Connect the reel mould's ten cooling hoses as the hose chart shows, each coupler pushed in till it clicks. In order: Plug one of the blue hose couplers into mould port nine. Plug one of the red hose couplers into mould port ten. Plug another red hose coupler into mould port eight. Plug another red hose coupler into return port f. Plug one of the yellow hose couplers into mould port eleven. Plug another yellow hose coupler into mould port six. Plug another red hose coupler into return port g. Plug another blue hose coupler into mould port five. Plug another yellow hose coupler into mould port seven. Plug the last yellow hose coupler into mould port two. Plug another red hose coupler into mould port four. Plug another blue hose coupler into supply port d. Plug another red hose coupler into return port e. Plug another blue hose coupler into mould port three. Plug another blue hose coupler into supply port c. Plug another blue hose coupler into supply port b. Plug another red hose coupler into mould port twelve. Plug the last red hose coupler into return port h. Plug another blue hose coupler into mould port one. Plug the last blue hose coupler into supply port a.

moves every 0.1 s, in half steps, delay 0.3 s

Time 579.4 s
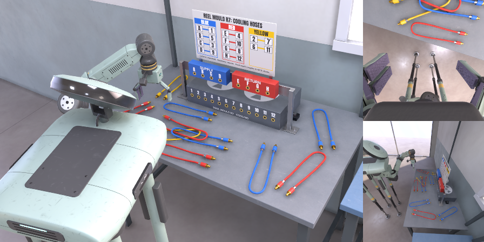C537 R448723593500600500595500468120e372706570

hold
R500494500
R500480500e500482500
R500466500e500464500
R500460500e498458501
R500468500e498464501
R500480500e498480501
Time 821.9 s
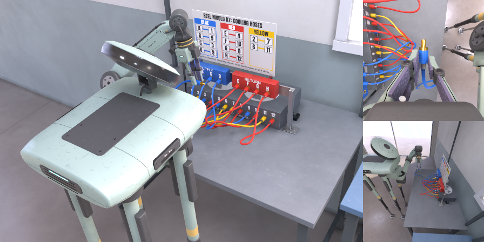C537 R491705593516598489444500417017e411701593

hold
hold
hold
hold
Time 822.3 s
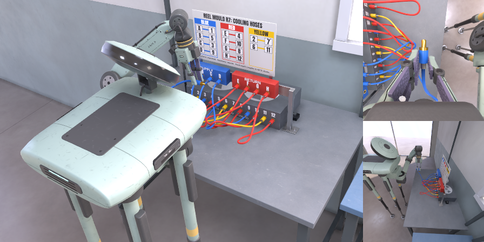C537 R491705593516598489444500417017e411701593

hold
hold
hold
hold
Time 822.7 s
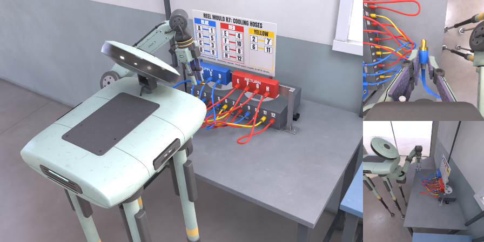C537 R491705593516598489444500417017e411701593

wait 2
B500503500
B500508500
B499513500
B499517500
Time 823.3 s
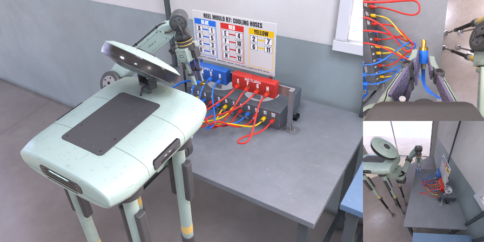C537 R491705593516598489444500417017e411701593

B499520500
B499524501
B499528501
B499532500
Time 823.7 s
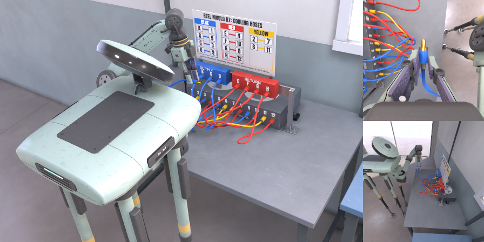C537 R486705596516598489444500417017e407701596

B498535500
B498537501
B498539501
B498541500
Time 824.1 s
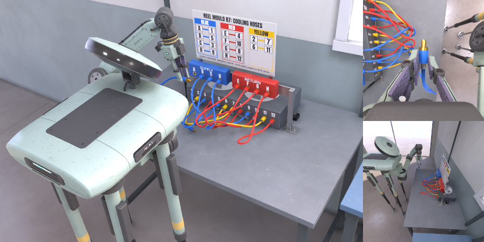C537 R476705603516598489444500417017e397701602

B498541500
B498543500
B498543501
B498544501
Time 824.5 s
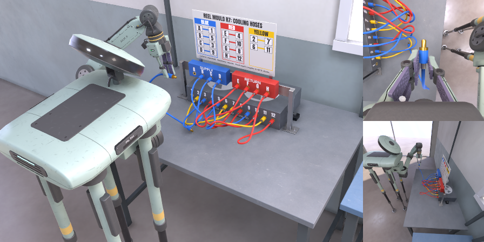C537 R461705613516598489444500417017e383701611

B498544501
B498542500
B498541500
B498540500
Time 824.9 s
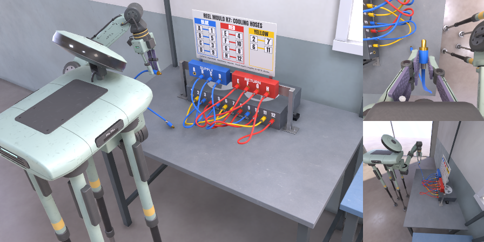C537 R444705623516598489444500417017e366701621

B498538501
B499536501
B499533500
B499530500
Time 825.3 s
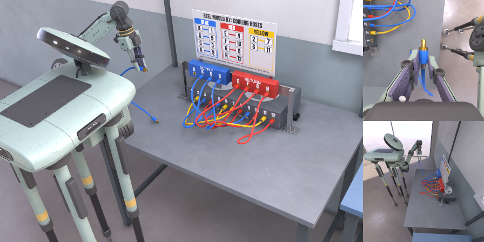C537 R429705633516598489444500417017e351701631

B498526500
B499522501
B499519501
B499515500
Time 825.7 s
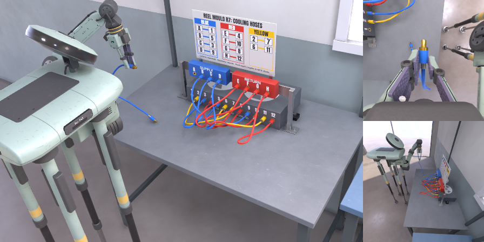C537 R417705641516598489445500417017e338701639

B499510500
B500506500
hold
hold
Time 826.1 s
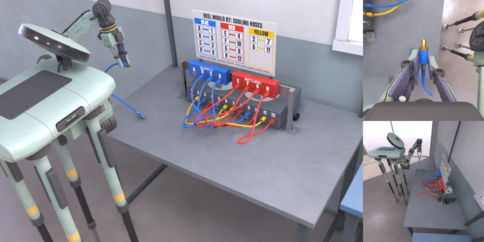C537 R411705645516598489445500417017e331701644

hold
hold
hold
R519500513
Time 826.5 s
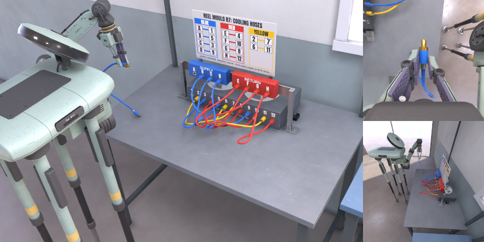C537 R410705645516598489445500417017e330701644

R542500527500496500500e535494527
R569500542500480500500e551484533
R585500552500464500500e563480534
R588500549503446501500e560474524
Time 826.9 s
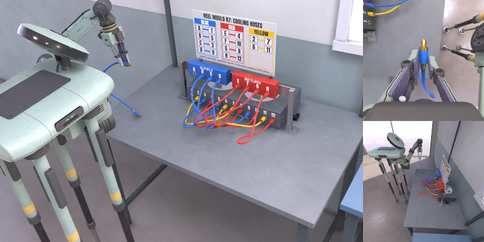C537 R413704647516598489445500417017e331701645

R578504538503434501500e546476513
R569512529504428498500e536478505
R562522523504428498500e529486506
R556538520501428497500e532504520
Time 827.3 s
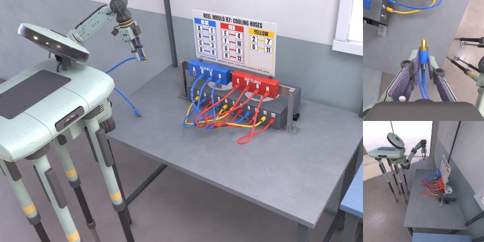C537 R430705657518598494473499404017e344696652

R554552516501428497500e532512525
R551564513500428500500e534516526
R551570513500428500500e540518527
R554580516502432499500e544522532
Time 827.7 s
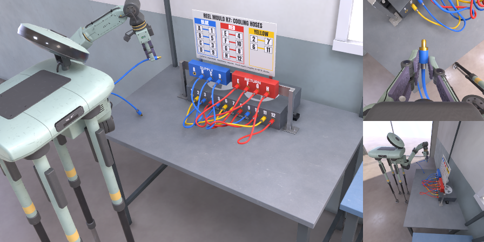C537 R443711661518598505526500404017e352694655

R557590521502438499500e551534537
R553602523500456500500e544542536
R543606526499478498500e530542530
R534610526e517544525
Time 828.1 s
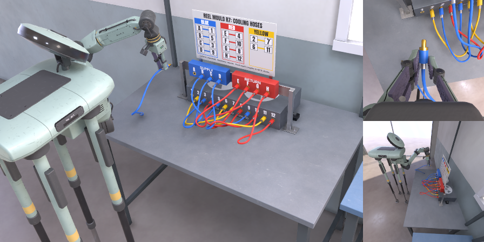C537 R455728665513598514571501430017e361697661

R526612523e511548523
R524614522500500500500e513550523
R525614524e515552522
R524610526e518552520
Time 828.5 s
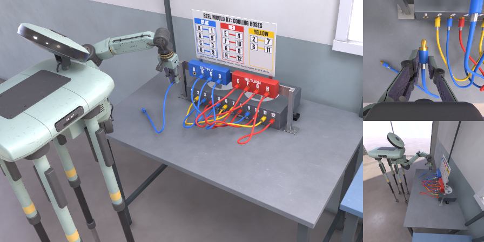C537 R464751670511598516581500441017e369706667

R523598529e515548517
R520574528e515538513
R516550523
R510524515
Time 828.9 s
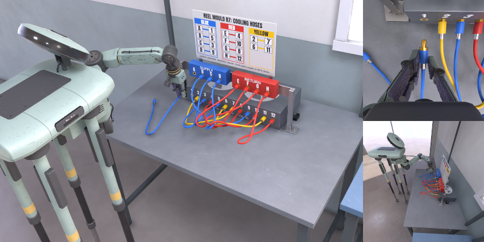C537 R470775675511598515581500442017e373717672

R503508505
hold
hold
R507498510500498500500
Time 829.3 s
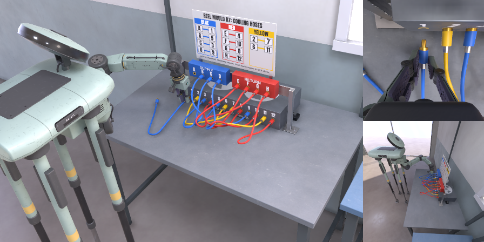C537 R473785679511598516581500441017e376724674

R512498521502496499500
R515498522
R513498518
R513500518501500497500
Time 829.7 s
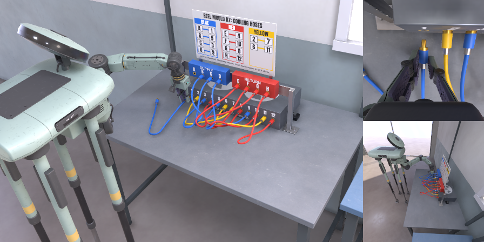C537 R474784681511598516582500442017e376724674

R515500522503500496500
R517498525505500496500
R517498527e511494499
R517498525506500495500
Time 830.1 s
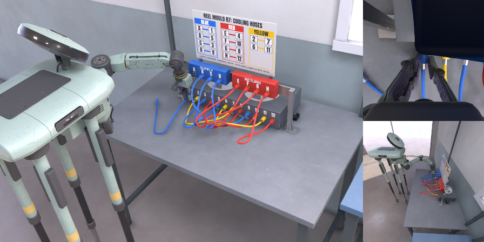C537 R476785684512598516582500443017e379725675

hold
hold
R511498519
R510498517
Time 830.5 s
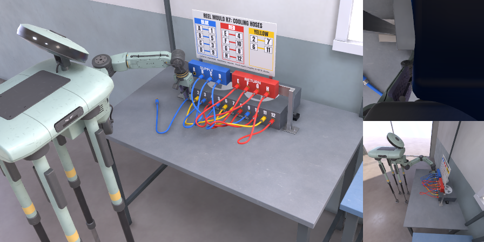C537 R478785686511598516582500443017e380725675

R507498510504498498500
R501498502500500500513
R500498500
hold
hold
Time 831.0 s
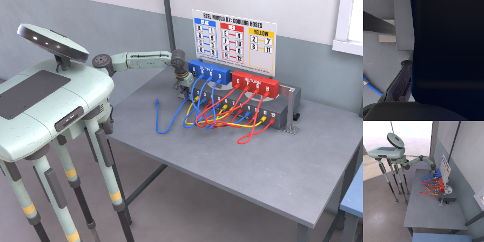C537 R478785686511598516582500443017e381725675

hold
hold
R500496500
R497480499500498500500
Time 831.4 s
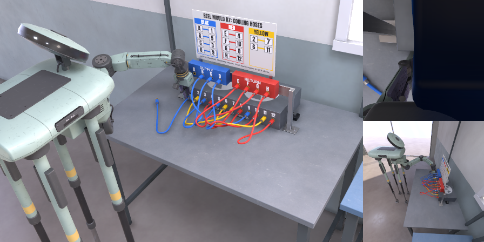C537 R478784686511598516582500443027e380725675

R491464495500496500500
R463460478500488500500
R433468461500478500500e442470486
R411482449500470500500e423468479
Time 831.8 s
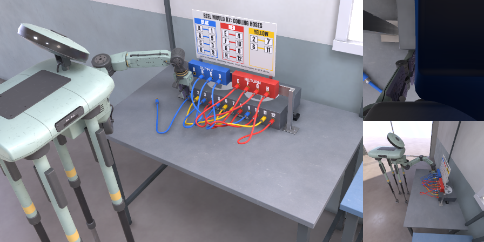C537 R477781686511598516582500443030e380724674

R404496444500468500500e417474475
R402504443500466500500
R401508446498466501500
R399512462498462501500
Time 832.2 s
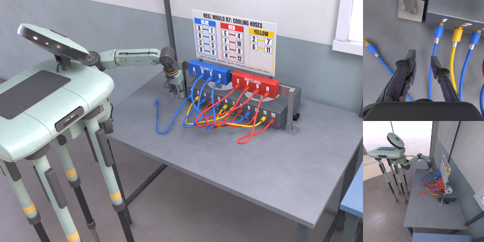C537 R462776677509598519591500458030e369718672

R406512490498458501500e427492464
R437512535498464501500e455496475
R471512574499474503500e487506495
R488514586499482503500e503512505
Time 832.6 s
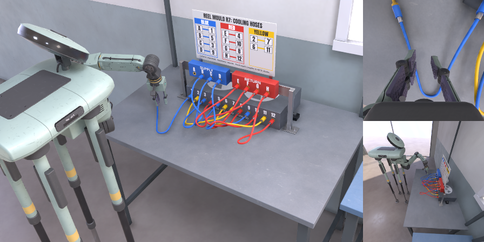C537 R441777668504598521599499484030e351716665

R491512578500488500500e504510505
R493508563502492499500
R495506549502494499500
R499504529
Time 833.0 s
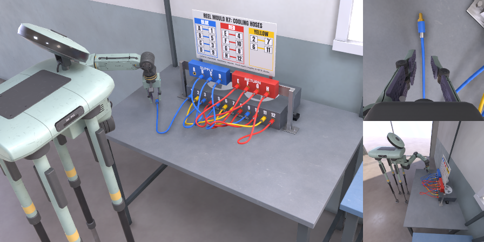C537 R435780683500598520600500502030e345717663

R498502510
hold
hold
R500518509501498502500
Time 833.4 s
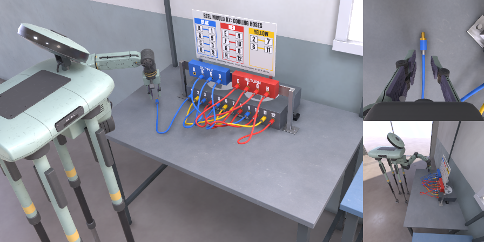C537 R434781692499598521600499506030e345719664

R500536518499496503500
R499546521498494501500
R500548518e506520508
R500542509500498500500
